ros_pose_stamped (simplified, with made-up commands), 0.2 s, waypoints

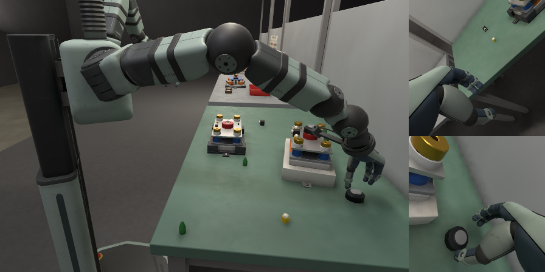R 624 -488 904, 0 0 -100, 100 -2 0, 56, tips 13 5 105, 20 74 106, 6 73 106, -9 34 56. L 374 388 1016, 0 0 -100, -94 34 -1, 37, tips 12 -15 105, 20 -64 105, 5 -64 105, -8 -34 55. Base. Camera 53 -863 1248, 34 86 -37, 93 -37 1
right_pose: {position: {x: 0.6236, y: -0.4884, z: 0.9039}, orientation: {x: 0.714, y: 0.700, z: 0.001, w: 0.001}}
right_gripper: {position: 0.0559}
right_thumb: {thumb_x: 0.0129, thumb_y: 0.0050, thumb_z: 0.1047}
right_index: {index_x: 0.0201, index_y: 0.0737, index_z: 0.1055}
right_middle: {middle_x: 0.0057, middle_y: 0.0733, middle_z: 0.1056}
right_ring: {ring_x: -0.0087, ring_y: 0.0336, ring_z: 0.0557}
left_pose: {position: {x: 0.3736, y: 0.3876, z: 1.0161}, orientation: {x: -0.573, y: 0.820, z: -0.003, w: 0.000}}
left_gripper: {position: 0.0372}
left_thumb: {thumb_x: 0.0122, thumb_y: -0.0145, thumb_z: 0.1045}
left_index: {index_x: 0.0195, index_y: -0.0643, index_z: 0.1050}
left_middle: {middle_x: 0.0048, middle_y: -0.0644, middle_z: 0.1054}
left_ring: {ring_x: -0.0083, ring_y: -0.0337, ring_z: 0.0550}
base: {forward: 0.0000, left: 0.0000, turn_left: 0.000}

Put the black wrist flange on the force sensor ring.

right_pose: {position: {x: 0.6236, y: -0.4884, z: 0.8999}, orientation: {x: 0.717, y: 0.697, z: 0.002, w: 0.002}}
right_gripper: {position: 0.0560}
right_thumb: {thumb_x: 0.0129, thumb_y: 0.0048, thumb_z: 0.1046}
right_index: {index_x: 0.0199, index_y: 0.0737, index_z: 0.1055}
right_middle: {middle_x: 0.0056, middle_y: 0.0730, middle_z: 0.1057}
right_ring: {ring_x: -0.0087, ring_y: 0.0336, ring_z: 0.0549}
left_pose: {position: {x: 0.3738, y: 0.3886, z: 1.0157}, orientation: {x: -0.571, y: 0.821, z: -0.001, w: 0.000}}
left_gripper: {position: 0.0380}
left_thumb: {thumb_x: 0.0123, thumb_y: -0.0140, thumb_z: 0.1044}
left_index: {index_x: 0.0205, index_y: -0.0648, index_z: 0.1059}
left_ring: {ring_x: -0.0083, ring_y: -0.0337, ring_z: 0.0544}
base: {forward: 0.0000, left: -0.0001, turn_left: 0.000}
